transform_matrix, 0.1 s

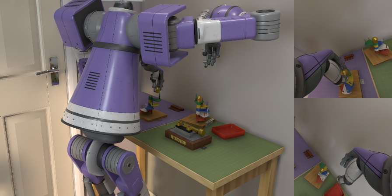R 430 -171 1106, 0 0 -100, 100 0 0, 35, tips 15 22 124, 24 72 125, 7 72 125, -10 40 66. L 382 65 962, 0 -1 -100, -100 -6 0, 17, tips 16 -30 124, 24 -63 125, 6 -60 125, -10 -42 56. Base. Camera -917 -731 1420, 79 52 -32, 55 -83 1
right matrix: -0.001 1.000 -0.004 0.430 1.000 0.001 -0.002 -0.171 -0.002 -0.004 -1.000 1.106; gripper: 0.035; thumb: 0.015 0.022 0.124; index: 0.024 0.072 0.125; middle: 0.007 0.072 0.125; ring: -0.010 0.040 0.066
left matrix: 0.056 -0.998 -0.001 0.382 -0.998 -0.056 -0.007 0.065 0.006 0.001 -1.000 0.962; gripper: 0.017; thumb: 0.016 -0.030 0.124; index: 0.024 -0.063 0.125; middle: 0.006 -0.060 0.125; ring: -0.010 -0.042 0.056
base: 0.000 0.000 0.000

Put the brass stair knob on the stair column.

right middle: 0.007 0.073 0.125
left matrix: 0.209 -0.978 0.005 0.400 -0.978 -0.209 0.002 0.107 0.000 -0.006 -1.000 0.959; gripper: 0.002; thumb: 0.016 -0.041 0.121; index: 0.023 -0.058 0.124; middle: 0.006 -0.054 0.123
